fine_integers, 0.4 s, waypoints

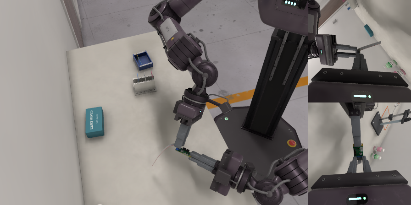R 566 -180 150, 64 -2 -77, 77 0 64, 16. L 580 -130 131, -3 -100 0, 64 -2 -77, 0. Camera 945 2 850, -52 -36 -77, -49 87 -7
56626,-18011,15035,18148,18054,6365,1638,57983,-12981,13068,6938,18149,-18402,39

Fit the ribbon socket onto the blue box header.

56914,-18077,14661,18213,17964,6352,0,57974,-12995,13012,6821,18252,-18479,21
